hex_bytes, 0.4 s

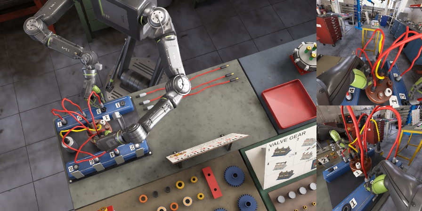R -273 1336 582, 52 75 -42, -63 0 -78, 4, tips 14 34 124, 15 60 126, 6 45 63, -10 43 55, -22 42 51. L -256 1284 411, -44 75 50, 75 -1 66, 2, tips 14 -35 124, 16 -59 126, 6 -45 62, -10 -43 55, -22 -42 50. Base. Camera 1458, 0 92 40, 100 0 0

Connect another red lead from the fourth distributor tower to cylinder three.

7CC7EC862800800800FFF8008008008008008008008008008008008008008008007E67FB811800800800FE77FF80980D7F87EA80B800800800800800800800800800800800800
